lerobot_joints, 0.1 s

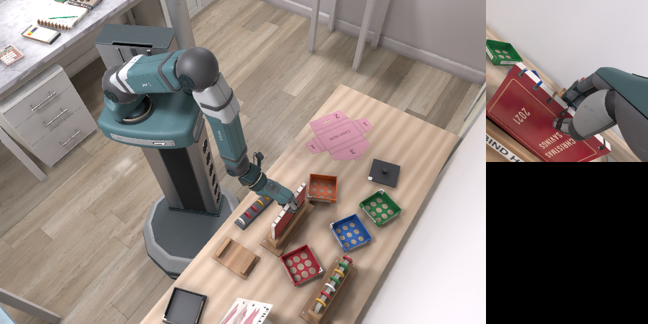R joints -72 54 121 -46 6, 208 512 172, 2 26 -96, 38 89 25, 10, tips 15 35 124, 23 62 124, 7 59 125. Torso joints 819. Base. Camera 775 546 1285, -54 -16 -83, -18 98 -7
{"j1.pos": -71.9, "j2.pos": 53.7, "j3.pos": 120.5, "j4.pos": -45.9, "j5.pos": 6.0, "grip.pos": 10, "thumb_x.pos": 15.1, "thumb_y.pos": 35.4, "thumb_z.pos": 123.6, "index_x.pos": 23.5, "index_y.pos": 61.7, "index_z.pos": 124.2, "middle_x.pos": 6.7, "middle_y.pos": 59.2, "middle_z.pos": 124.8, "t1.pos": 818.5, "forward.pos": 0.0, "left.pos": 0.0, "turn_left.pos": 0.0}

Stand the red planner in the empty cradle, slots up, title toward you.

{"j1.pos": -71.8, "j2.pos": 55.3, "j3.pos": 119.8, "j4.pos": -46.9, "j5.pos": 6.0, "grip.pos": 0, "thumb_x.pos": 13.7, "thumb_y.pos": 55.9, "thumb_z.pos": 115.6, "index_x.pos": 23.0, "index_y.pos": 58.2, "index_z.pos": 123.1, "middle_x.pos": 5.8, "middle_y.pos": 47.4, "middle_z.pos": 119.7, "t1.pos": 818.6, "forward.pos": -0.2, "left.pos": 0.0, "turn_left.pos": 0.0}
